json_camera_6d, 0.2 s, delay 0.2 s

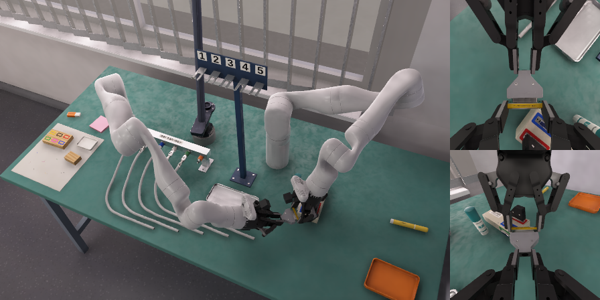R 174 236 1438, 85 12 51, 25 76 -60, 19. L 253 212 1443, -25 64 73, -26 -77 58, 53. Camera 2147, -7 -64 -76
{"right": {"position": [0.174, 0.236, 1.438], "rotation": [0.461, -0.633, -0.622, 0.247, 0.765, -0.595], "gripper": 0.019}, "left": {"position": [0.253, 0.212, 1.443], "rotation": [-0.933, 0.048, -0.356, -0.262, -0.768, 0.584], "gripper": 0.053}}

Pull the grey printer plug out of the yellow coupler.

{"right": {"position": [0.162, 0.247, 1.432], "rotation": [0.469, -0.648, -0.600, 0.294, 0.755, -0.585], "gripper": 0.000}, "left": {"position": [0.260, 0.211, 1.445], "rotation": [-0.935, 0.069, -0.347, -0.273, -0.765, 0.584], "gripper": 0.043}}
